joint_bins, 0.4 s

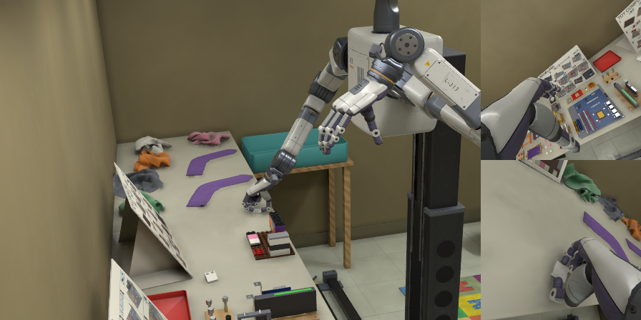R joints -3 62 -51 94 -9 -40 99, 368 -423 -1, 0 0 -100, 92 -40 0, 15, tips 17 25 107, 17 67 108, 7 43 71, -10 40 63, -21 40 57. L joints -45 66 90 131 92 -98 18, 310 451 537, 0 0 -100, -100 0 0, 96, tips 15 12 123, 21 -106 124, 4 -106 125, -13 -107 122, -28 -104 102. Torso joints 855. Base. Camera 715 1605 948, -14 -93 -34, -98 17 -7

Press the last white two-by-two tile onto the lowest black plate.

133 131 124 141 134 123 114 1 128 130 128 128 126 127 128 128 126 128 129 126 128 128 127 128 128 128 128 128 128 128 255 128 128 128 128 128 128 128 128 128 128 128 128 128 128 128 128 128 128 128
